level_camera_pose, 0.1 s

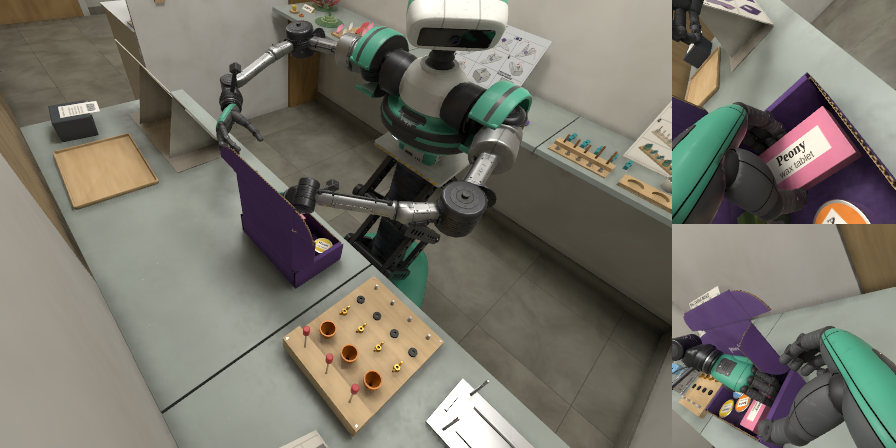R -186 563 805, 74 35 -58, -62 -1 -79, 66, tips 15 6 125, 21 87 126, 4 87 125, -12 87 122, -28 90 109. L -84 707 647, -8 100 -1, 65 4 -76, 52, tips 15 -13 125, 22 -81 126, 4 -80 125, -12 -80 121, -27 -74 109. Base. Camera 1574, 8 73 68, 99 -11 0
R453641451574535442438499421066t500500500i500500500m500500500r500500500l500500500 L479677412492600499565504424052t500500500i500500500m500500500r500500500l500500500 B500500500

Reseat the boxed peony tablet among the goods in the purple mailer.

R453641451574535442438499421067t501500500 L479680412494600496565501424037t502461489i499522496m500514497r500505499l500499500
